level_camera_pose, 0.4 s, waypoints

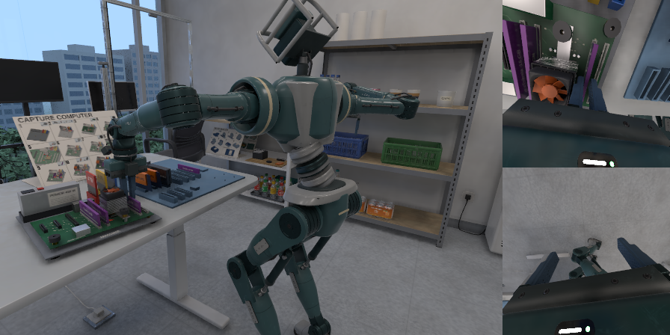R 475 225 1465, -1 100 0, 91 1 -40, 110. L -371 346 838, -1 100 0, 67 1 74, 11. Base. Camera 413, 1 28 96, 100 -3 0
R619556616499600500591501460110 L407586459499600500567501574011 B500500500

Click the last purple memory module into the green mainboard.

L407573461499600500567501574012
